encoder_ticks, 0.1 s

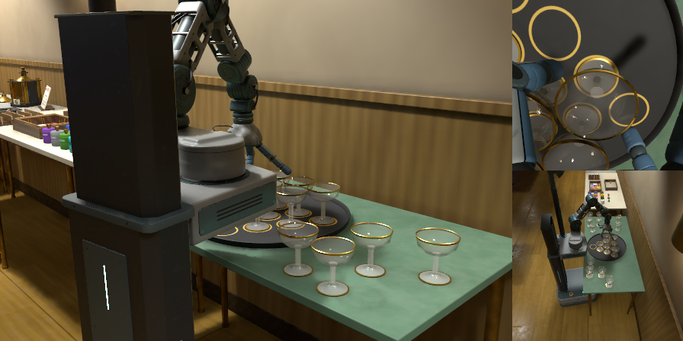R joints -82 71 35 114 0 31 -13, 437 232 804, 0 0 -100, 91 41 0, 97, tips 0 -60 157, 130 0 132, 0 55 158, -130 0 132. Torso joints 584. Base. Camera -729 -753 1227, 75 61 -26, 62 -78 -2
1115,2858,2443,3341,2048,2406,1898,97,0,-60,157,130,0,132,0,55,158,-130,0,132,584,0,0,2048

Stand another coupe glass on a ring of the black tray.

1115,2858,2446,3340,2048,2405,1899,109,0,-67,157,130,0,132,0,63,158,-130,0,132,584,0,0,2048
